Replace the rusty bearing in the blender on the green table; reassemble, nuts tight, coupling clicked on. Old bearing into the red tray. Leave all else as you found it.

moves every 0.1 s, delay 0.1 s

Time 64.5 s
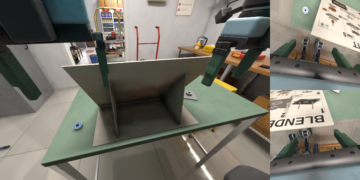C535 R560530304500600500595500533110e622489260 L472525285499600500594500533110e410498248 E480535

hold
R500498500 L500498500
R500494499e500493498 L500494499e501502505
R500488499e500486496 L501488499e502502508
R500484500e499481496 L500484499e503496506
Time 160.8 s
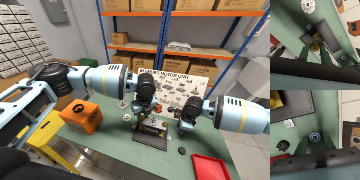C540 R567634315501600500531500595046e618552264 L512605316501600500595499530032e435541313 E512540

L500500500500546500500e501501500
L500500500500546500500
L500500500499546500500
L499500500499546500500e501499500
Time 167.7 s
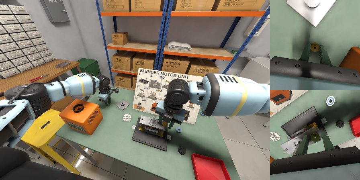C540 R538607308500600500584500446040e605536273 L452634367501600500469500405026e407559307 E512540

hold
hold
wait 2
R500500500500478500500e499498500 L500501500500500500512
R500500500500456500500 L500500500
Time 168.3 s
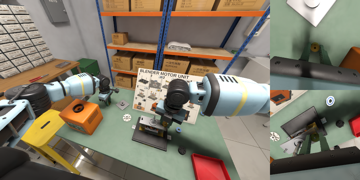C540 R538607308500600500584500446025e605536273 L452634367500600500469500405026e407559307 E512540

R500500500500449500500
R500500500500449500500e501503500
R500500500500449500500
R500500500500449500500e500500500
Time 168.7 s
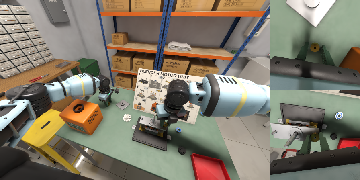C540 R538607308500600500599500514025e606537273 L452635367500600500469500405038e407559307 E512540

R500500500499449500500
R500500500499448500500e500501500
R500500500500448500500
R500500500500449500500e500501500
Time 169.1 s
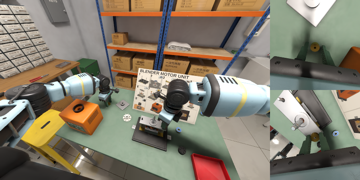C540 R538607308500600500560500580025e606538273 L452635367500600500469500405038e407559307 E512540

R500500500500449500500
R500500501500448500500e500500500
R500500501499448500500
R500500501500448500500
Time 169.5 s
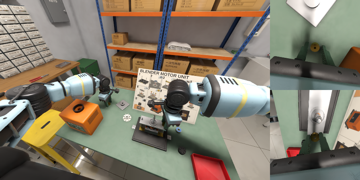C540 R538607308500600501487499599025e606538273 L452635367500600500469500405038e407559307 E512540

R500500500500449500500e500500500
R500500500500449500500
R500500500500449500500
R500500500500449500500e500500500
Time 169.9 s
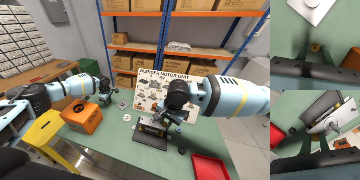C540 R538607308500600500420500561024e606539273 L452635367500600500469500405038e407559307 E512540

R500500500500448500500
R500500500500448500500
R500500500499449500500e500500500
R500500500499449500500
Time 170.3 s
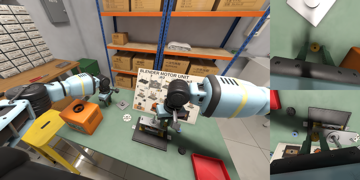C540 R538607308500600501401500487024e606540273 L452635367500600500469500405038e407559307 E512540

R500500500500449500500
R500500500500452500500e500500500
R500500500500470500500
R500500500500493500510
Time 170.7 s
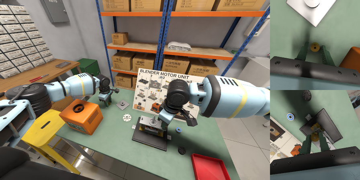C540 R538607308500600501441501419024e606540273 L452635367500600500469500405038e407559307 E512540

R500500500500521500508
R500500500500543500500
R500500500500553500500e500499500
R500500500500555500500
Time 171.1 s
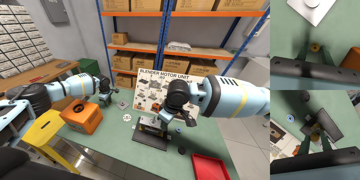C540 R538607308500600500420500440032e606540273 L452635367500600500469500405038e407559307 E512540

R500500500500554500500e499496500
R500500501500554500500
R500500501501554500500
R500501500500554500500e500498500
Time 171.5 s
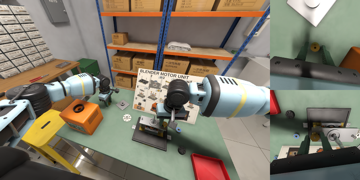C540 R538607309500600500402500518032e606540273 L452635367500600500469500405038e407559307 E512540

R500500500500554500500
R500500500500554500500
R500500499500554500500
R501500500500554500500e500498500
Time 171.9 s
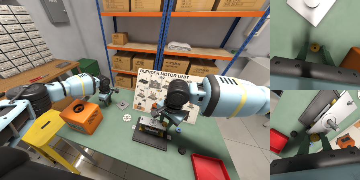C540 R538607309500600500446500584032e606539273 L452635367500600500469500405038e407559307 E512540

R500500500500553500500
R500500500500554499500e498496501
R500500500500554500500
R500500500500554500500
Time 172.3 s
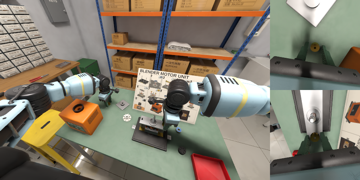C540 R538607308500600500525500597032e606538273 L452634367500600500469500405038e407559307 E512540

R500500500500554500500e499496500
R500500500500554500500
R500500500501554500500
R500501500500554500500
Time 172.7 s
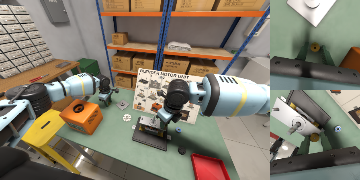C540 R538607309500600500588500548032e606537273 L452635367500600500469500405038e407559307 E512540

R500499500500554500500e499495500
R500500500500554500500
R500500500501554500500
R500500500500555500500e500498500
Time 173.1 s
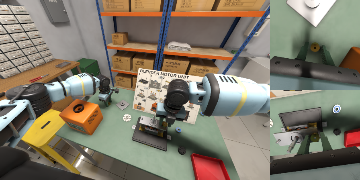C540 R538607309500600500595500468032e605536273 L452635367500600500469500405038e407559307 E512540

R500500500500554500500
R500500500501554500500
R500499500501554500500e501497499
R500500500500550500500
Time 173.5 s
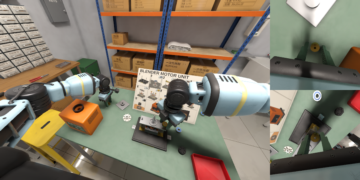C540 R538607308500600500541500409032e605536273 L452634367500600500469500405038e407559307 E512540

R500500500500532500500
hold
hold
R500500500500500500500
